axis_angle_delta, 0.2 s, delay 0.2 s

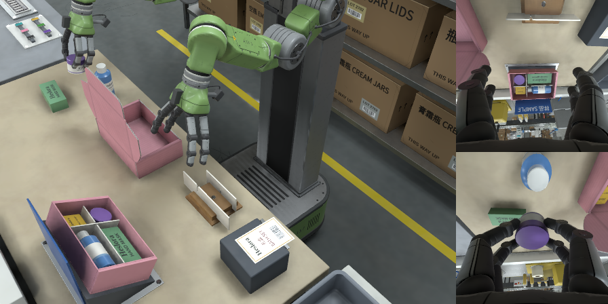R 565 -282 163, 35 4 -93, 1 100 4, 35, tips 19 -25 146, 18 26 146, -18 27 146, -18 -26 146. L 561 269 223, 42 6 -90, 0 100 7, 126, tips 18 74 147, 18 -74 147, -18 -74 147, -18 74 147. Base. Camera 961 962 977, -44 -56 -70, -78 62 0

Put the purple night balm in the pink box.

right position: -2.1 9.7 -0.5; rotation: -0.26 0.96 0.10 4.3; gripper: 2.1; thumb: 0.0 1.1 -0.3; index: 0.0 -1.6 -0.4; middle: 0.0 -1.6 -0.5; ring: 0.0 1.6 -0.4
left position: -0.1 0.1 0.0; rotation: -0.79 -0.60 -0.13 0.1; index: 0.0 0.0 0.0
base: 0.0 0.0 0.0
